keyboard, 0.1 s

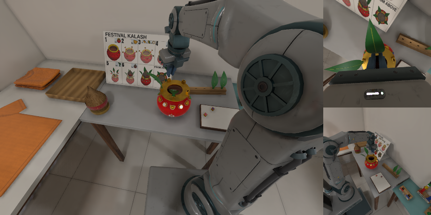R 39 348 491, -11 97 22, 90 0 44, 9. Base. Camera 557, 0 77 64, 100 0 0

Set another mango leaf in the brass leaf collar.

> f2 w1 x9
